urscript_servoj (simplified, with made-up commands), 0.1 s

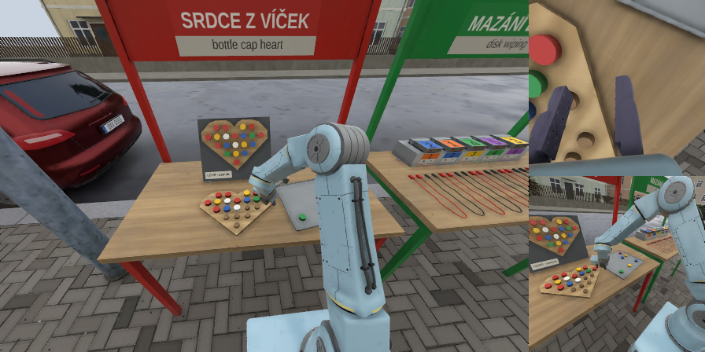R joints 3 36 27 109 -67 51 -86, 567 84 77, 23 -27 -94, -73 -68 1, 41. Torso joints 508. Base. Camera 26 176 659, 78 -8 -62, -10 -100 0
servoj([0.0551, 0.6241, 0.4666, 1.9030, -1.1779, 0.8888, -1.5022])
rq_move(109)
set_torso([0.508])
set_base([0.000, 0.000, 0.0000])

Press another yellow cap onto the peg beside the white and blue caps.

servoj([0.1508, 0.5866, 0.4489, 1.9674, -1.1743, 0.8118, -1.5328])
